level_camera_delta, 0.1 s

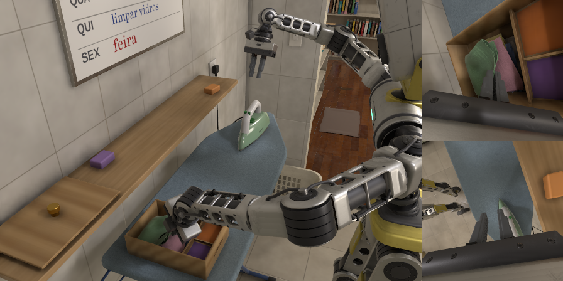R 158 443 1264, -21 94 -29, -86 -3 52, 20. L -116 699 716, -31 84 45, 47 55 -69, 3. Base. Camera 1653, -1 50 87, 100 2 0

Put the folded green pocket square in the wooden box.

R500500500 L509505494503497502501
